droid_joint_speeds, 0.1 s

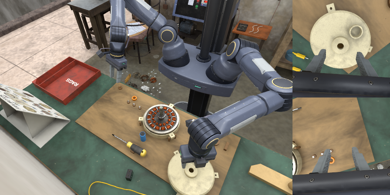R joints 64 34 80 114 110 -66 56, 449 -290 1045, 29 -7 -95, -23 -97 0, 46. L joints 27 69 69 60 101 -93 -112, 617 227 984, -1 0 -100, -64 77 0, 66. Torso joints 578. Base. Camera 916 270 1673, -52 -41 -75, -56 83 -7

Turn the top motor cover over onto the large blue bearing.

[0.00, 0.00, 0.00, 0.00, 0.00, 0.00, 0.00, 0.58, 0.04, 0.11, -0.08, 0.03, -0.05, 0.14, 0.01, 0.40, 0.000, 0.000, 0.000, 0.00]
